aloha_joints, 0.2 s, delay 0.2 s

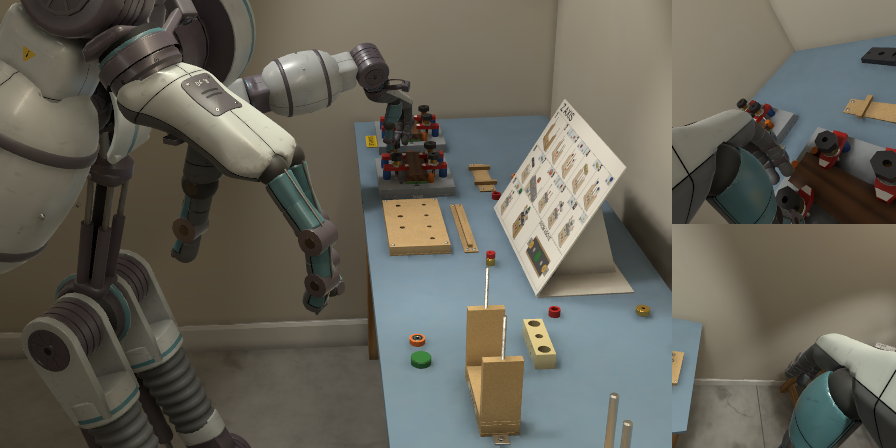R joints 32 70 34 117 69 -112 24, 470 -602 1351, 1 1 -100, 96 -26 1, 119, tips 21 -14 152, 30 130 154, 6 130 155. L joints -25 42 57 95 30 -72 46, 221 934 892, -2 -1 -100, -20 -98 1, 43, tips 22 -23 154, 33 -86 154, 9 -87 154. Torso joints 532. Base. Camera 743 -1220 1696, -28 86 -42, 96 29 -3
[-0.440, 0.735, 1.000, 1.666, 0.518, -1.262, 0.805, 0.36, 0.022, -0.023, 0.154, 0.033, -0.086, 0.154, 0.009, -0.087, 0.154, 0.561, 1.214, 0.596, 2.035, 1.200, -1.958, 0.423, 1.00, 0.021, -0.014, 0.152, 0.030, 0.130, 0.154, 0.006, 0.130, 0.155, 0.532, 0.000, 0.000, 0.000]

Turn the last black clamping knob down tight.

[-0.410, 0.785, 0.996, 1.549, 0.539, -1.214, 0.758, 0.28, 0.021, -0.034, 0.152, 0.033, -0.086, 0.154, 0.009, -0.087, 0.154, 0.562, 1.217, 0.588, 2.032, 1.201, -1.952, 0.425, 1.00, 0.021, -0.014, 0.152, 0.030, 0.130, 0.154, 0.006, 0.130, 0.155, 0.531, 0.000, 0.000, 0.001]
